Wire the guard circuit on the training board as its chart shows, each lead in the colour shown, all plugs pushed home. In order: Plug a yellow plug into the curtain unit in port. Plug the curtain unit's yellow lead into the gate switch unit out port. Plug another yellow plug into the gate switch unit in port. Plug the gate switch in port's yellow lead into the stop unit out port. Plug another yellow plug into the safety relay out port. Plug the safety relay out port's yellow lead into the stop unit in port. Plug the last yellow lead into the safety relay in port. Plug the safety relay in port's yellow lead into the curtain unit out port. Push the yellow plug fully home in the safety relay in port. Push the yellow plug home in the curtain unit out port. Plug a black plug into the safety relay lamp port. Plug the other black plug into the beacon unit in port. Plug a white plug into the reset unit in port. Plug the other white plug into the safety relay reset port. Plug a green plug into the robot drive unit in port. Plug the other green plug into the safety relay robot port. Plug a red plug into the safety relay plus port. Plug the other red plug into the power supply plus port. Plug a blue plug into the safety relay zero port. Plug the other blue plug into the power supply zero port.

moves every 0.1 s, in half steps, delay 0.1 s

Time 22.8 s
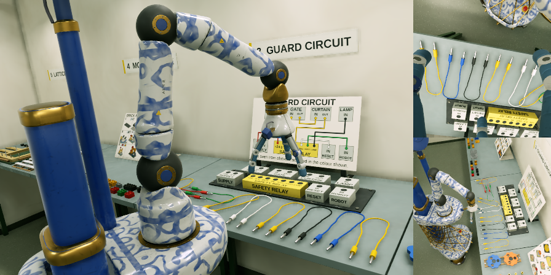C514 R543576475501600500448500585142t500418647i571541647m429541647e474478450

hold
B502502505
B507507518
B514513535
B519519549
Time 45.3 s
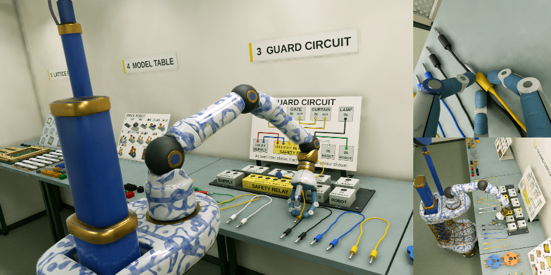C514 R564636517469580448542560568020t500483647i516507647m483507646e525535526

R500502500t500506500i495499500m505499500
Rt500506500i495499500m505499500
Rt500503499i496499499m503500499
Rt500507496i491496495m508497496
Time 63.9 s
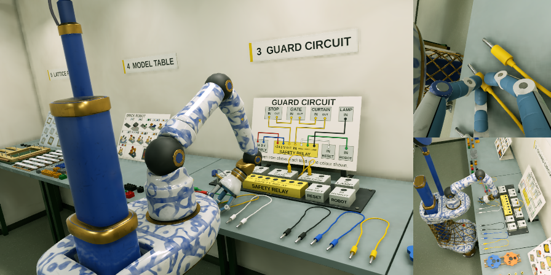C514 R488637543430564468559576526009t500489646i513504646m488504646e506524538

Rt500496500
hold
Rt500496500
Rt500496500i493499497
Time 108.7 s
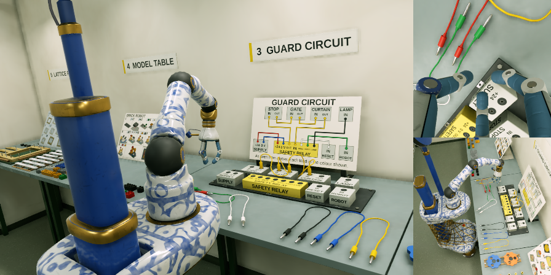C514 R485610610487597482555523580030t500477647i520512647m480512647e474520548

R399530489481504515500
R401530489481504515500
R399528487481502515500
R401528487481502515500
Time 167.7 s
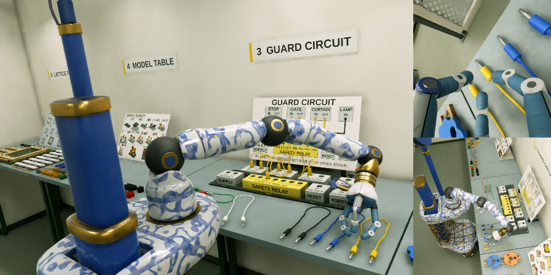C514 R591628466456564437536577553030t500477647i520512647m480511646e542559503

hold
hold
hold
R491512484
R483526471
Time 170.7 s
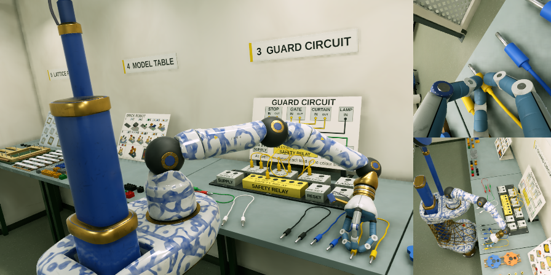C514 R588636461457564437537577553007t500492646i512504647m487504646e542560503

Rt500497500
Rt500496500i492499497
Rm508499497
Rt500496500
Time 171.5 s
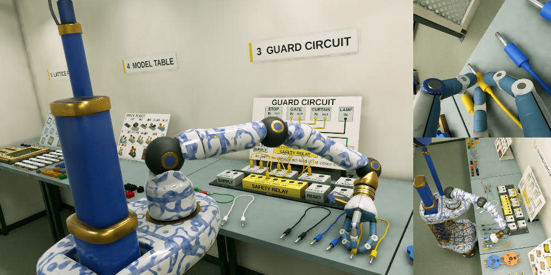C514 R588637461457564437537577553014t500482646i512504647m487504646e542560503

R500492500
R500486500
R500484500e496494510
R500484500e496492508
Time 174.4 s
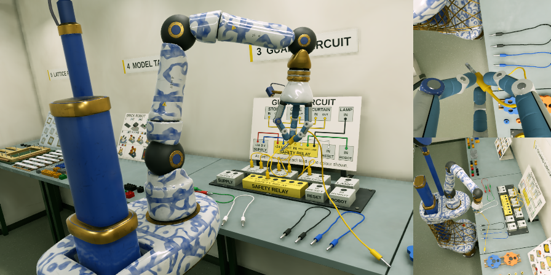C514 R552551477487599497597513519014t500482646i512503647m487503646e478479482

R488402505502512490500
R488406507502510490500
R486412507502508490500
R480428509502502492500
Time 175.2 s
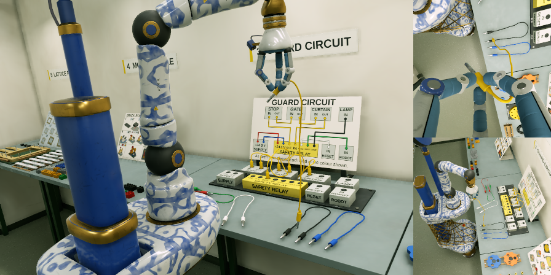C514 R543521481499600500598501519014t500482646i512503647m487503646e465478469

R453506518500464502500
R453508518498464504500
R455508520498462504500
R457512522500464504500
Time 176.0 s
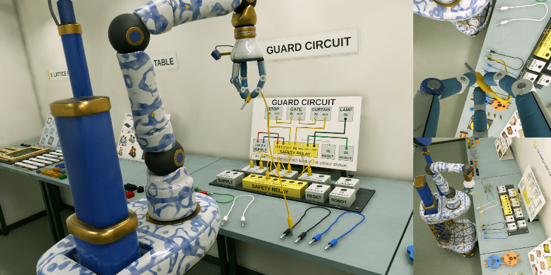C514 R525526489498600498578503563014t500482646i512503647m487503646e456480456

R509570554506494494500
R519572563508498492500
R524566573510500492500
R528560581510500492500
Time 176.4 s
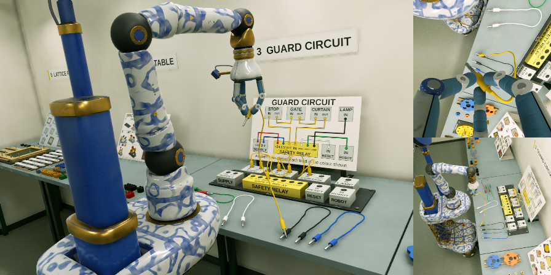C514 R527541501502600501573498568014t500482646i512503647m487503646e458479457

R532556585510500492500
R532554589510500492500
R532552589510500490500
R532552589510500490500
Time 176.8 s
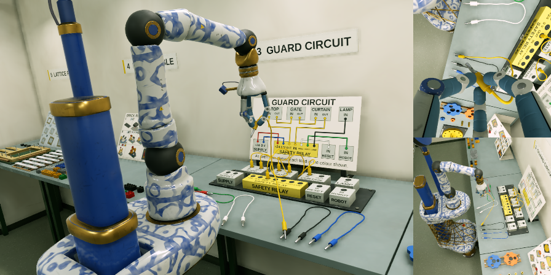C514 R534555522508599507573490568014t500482646i512503647m487503646e466477473

R532554587510500490500
R532560585512502489500
R530564583512502489500
R530566581512500489500
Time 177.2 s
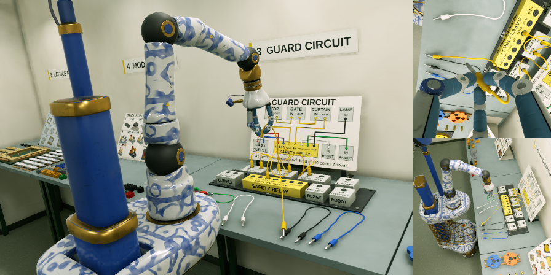C514 R541568541514598513572481567014t500482646i512503647m487503646e473479489

R530566579512500489500
R530568579509500488500
R530568579509500488500
R528572575512500489500
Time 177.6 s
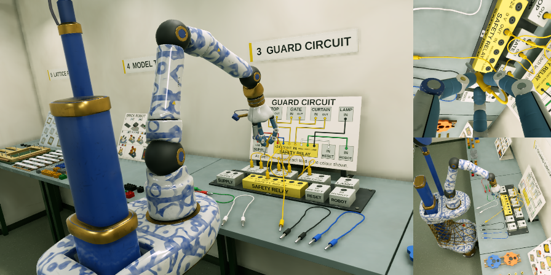C514 R546581557520596518570473566014t500482646i512503647m487503646e478482501

R527574571514500489500
R525574565511500487500
R523574559509500488500
R518574549510500492500
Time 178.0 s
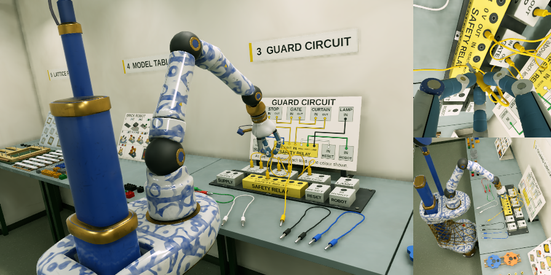C514 R553599574528593525567463564014t500482646i512503647m487503646e486493519

R516566537508500494500
R509540520
hold
R502500500
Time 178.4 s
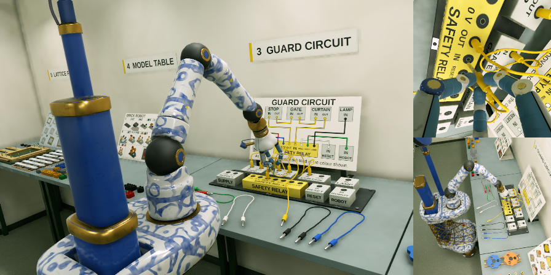C514 R555610581531591528566458562014t500482646i512503647m487503646e490498524

hold
hold
hold
R506512502
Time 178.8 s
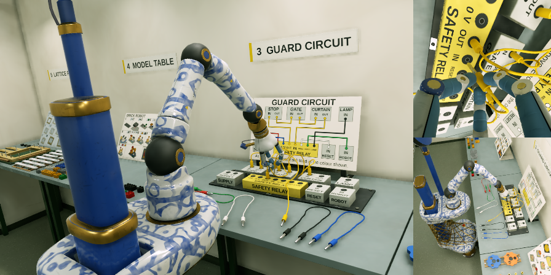C514 R555610581531591529566458562014t500482646i512503647m487503646e491498524

R510524504
R508522504
R502514502
R500510500
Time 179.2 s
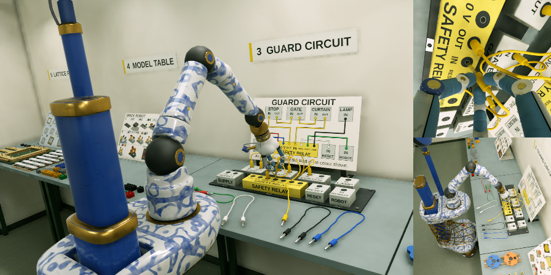C514 R557614582531591529566458562014t500482646i512503647m487503646e493501526

R500508498
R496506496
R494502496
R494502496
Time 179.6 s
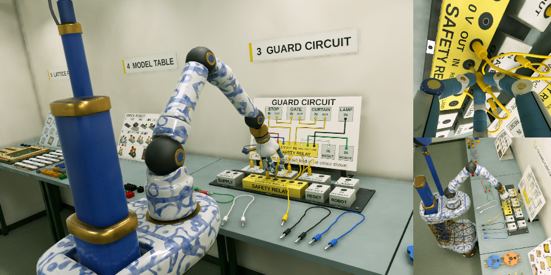C514 R556616581531591529566458562014t500482646i512504647m487503646e494501526

R494502494
R494502494
R494504494
hold
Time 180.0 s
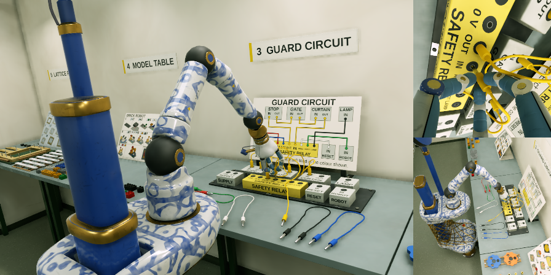C514 R555616581531590529566457562014t500482646i512504647m487503646e493501526

R498500500
hold
R500500500
hold
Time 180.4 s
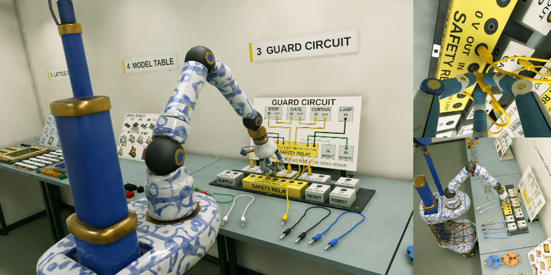C514 R554616580531591529566458562014t500482646i512504647m487503646e493501526

hold
hold
hold
Rt500499501i505506500m496506500
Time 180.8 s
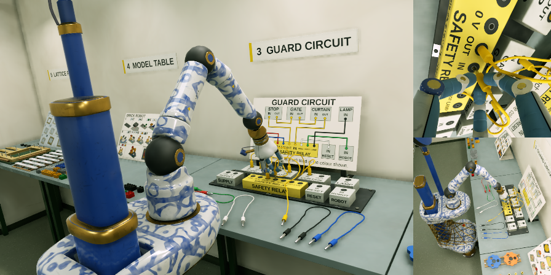C514 R555617580531591529566458562014t500482646i512504647m487503646e493501526

Ri505507500m495508500
R500500500i506508500m495508500
R500500500i504505500m498504500
Ri501500500m500500501
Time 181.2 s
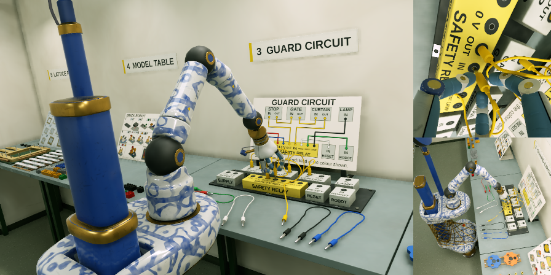C514 R554617580531591529566458562024t500481647i517511646m482511646e493501526

Rm501499500
Ri499498500
R500498500
R500496500498500502500
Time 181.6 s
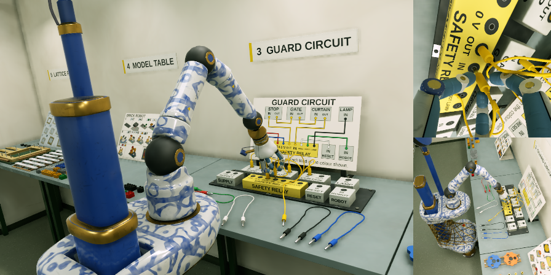C514 R554617580531591529566458562023t500481647i517510646m483510646e493501526

R502486502490500510500
R502478504483502521500
R502478506477502525500e499522526
R502482506477500525500e505528528
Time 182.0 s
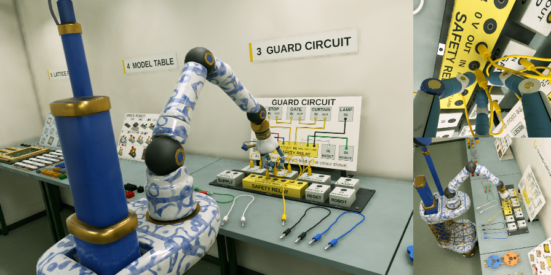C514 R555613581519596518571473565023t500481647i517510646m483510646e493503529

R500490504487500515500
R500496500494500506500
hold
R500500500500500500500
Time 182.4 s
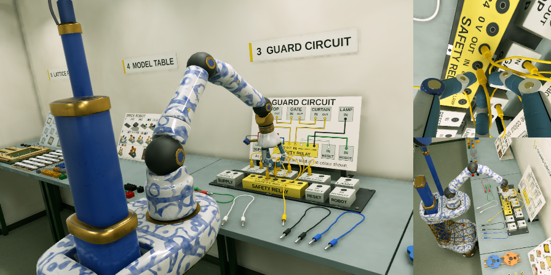C514 R554612581512599512572483567023t500481647i517510646m483510646e494506531

hold
R500500500
hold
hold
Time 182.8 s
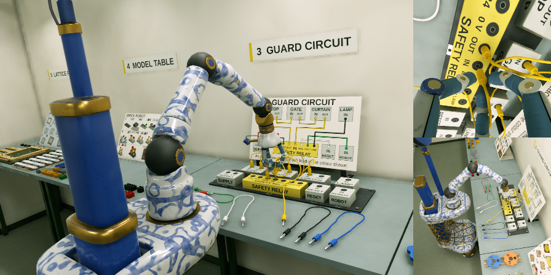C514 R554612581512599512572483567023t500481647i517510646m483510646e494506531

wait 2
Rt500503500i499499501m501499501
R502500498t500505500i496498501m504498501
Rt500505500i496498500m504497500
R500500498t500505500i495497500m505497500
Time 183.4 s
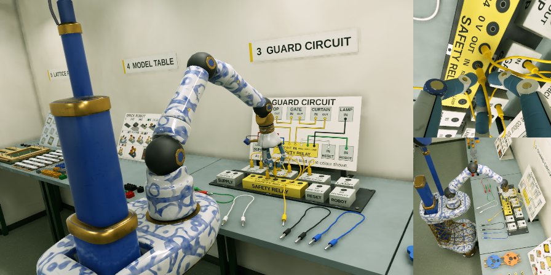C514 R555612581512599512572483567016t500486647i514508647m486508647e494506531

R498500498t500503499i496498498m504498498
R498502498t500509496i488493494m512493494
R498506498t500501499i498499499m502499499
R498510498t500506497i493496496m507496496
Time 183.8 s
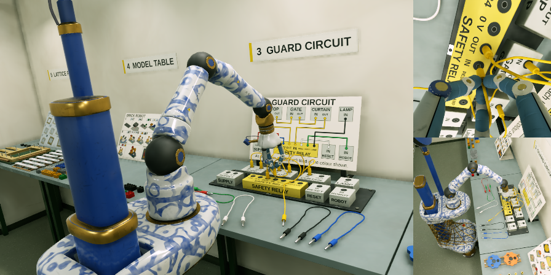C514 R554612580513598512572483567002t500491645i508504645m492504645e494506531

R498516498t500502499i496498498m504498498
R500522498
R500528498t500503499i495498498m505498498
R498530500t500504498i494497497m506497497
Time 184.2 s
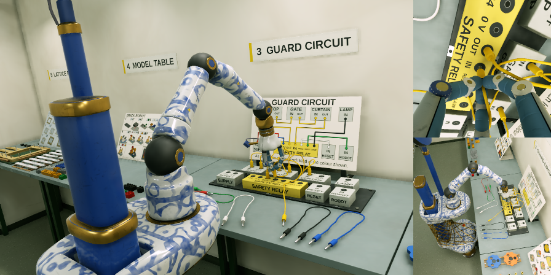C514 R554615580513598512572482567002t500492645i508504644m492504644e494506531

R496530498t500504498i493496496m507496496
R498534498t500504498i492495496m508495496
R498530500t500505498i491494496m509494496
Rt500506497i490494495m510494495
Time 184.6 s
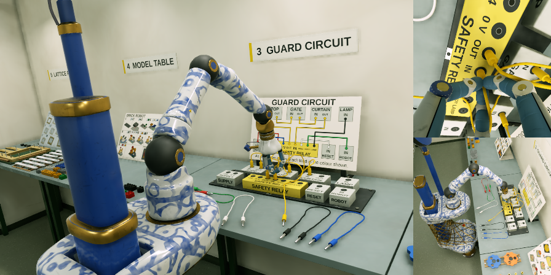C514 R554619580513598512572482567001t500493644i508505644m492505644e496508532

Rm511493494
Rt500507497i489493494m512493494
Rt500507496i488492493m513492493
Rt500508496i487492492m514491492
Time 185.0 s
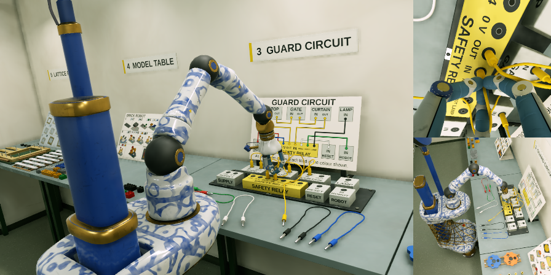C514 R554619580513598512572482567001t500494644i508505644m492505644e496508532

Rt500509495i486491491
Rt500508496i487492492
hold
hold
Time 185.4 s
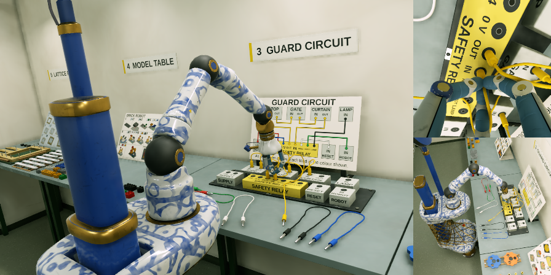C514 R554619580513598512572482567001t500494644i508505644m492505644e496508532

Rm513492493
Rt500507496i488492493
hold
R498510498t500502498i493495496m508495496
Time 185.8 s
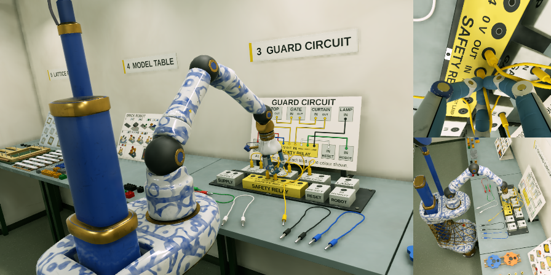C514 R554619580513598512572482567001t500494644i508505644m492505644e496508532

R498508498t500492501i503501500m498501500
R496506498t500485502i511506502m490505502
R496502498t500484503i512507503m488507503
R500496500t500491502i512506503m489506503
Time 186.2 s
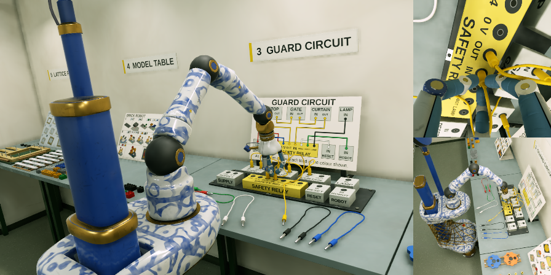C514 R554619580512599512572483567021t500480646i515509646m485509646e495508532

R500488500i508504502m495503501
R500466498496498502500
R498444492494494506500
R495448486489490513500i499500500
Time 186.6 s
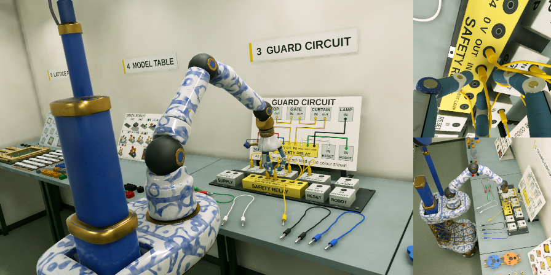C514 R554612579510599510571486569032t500477647i523513647m480512647e494505530

R495462482483488517500i498499499
R495480478479486519500i497498499
R493492472475484521500
R492504468473484523500
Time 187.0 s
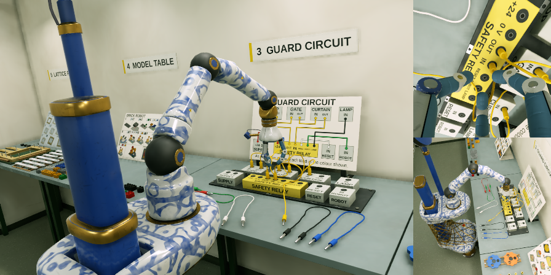C514 R552606574499600498566502576031t500477647i521512647m480512647e496506530

R490514466471484523500
R488522467471484521500
R488526465471484521500
R488526463471484519500
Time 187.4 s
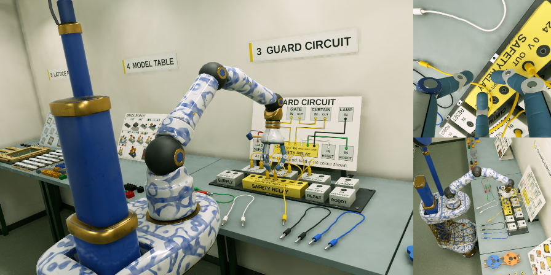C514 R549610565483595473551532580030t500477647i520511647m480512647e503517535

R488526465471484517500
R488528465469484518500
R488530465467484518500
R488532465469484516500
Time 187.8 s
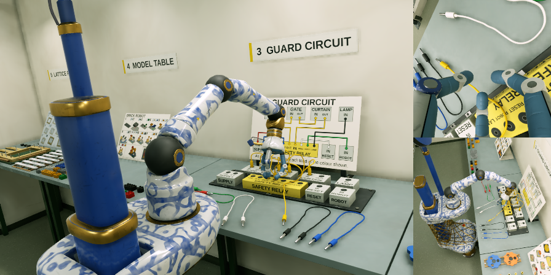C514 R547616557475583450536556575030t500477647i520511647m480512647e507529540

R486534463469484514500
R486540463469484512500
R486544465471486511500
R491530476482492507500
